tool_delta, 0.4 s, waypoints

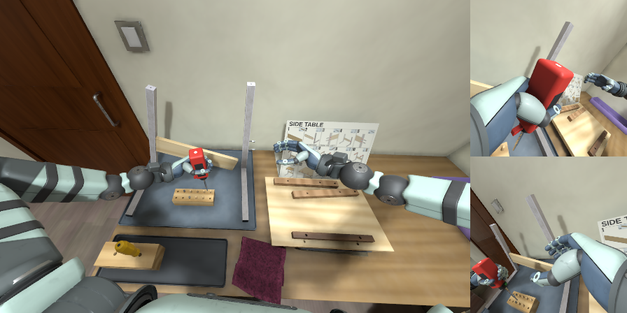R 141 362 326, -97 25 3, 2 -1 100, 50, tips 13 8 104, 18 71 105, 4 71 105, -10 71 102. L -79 417 308, 95 20 -23, -23 -2 -97, 8, tips 17 -27 100, 18 -50 103, 4 -45 101, -10 -53 100. Base. Head 6 48. Camera 698, 1 76 66, 100 -1 0

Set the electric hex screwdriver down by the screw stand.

R503496504500501500501t500500500r500500500 L500505495500500500492t505466483i497533483m500503499r501504499 B499499502
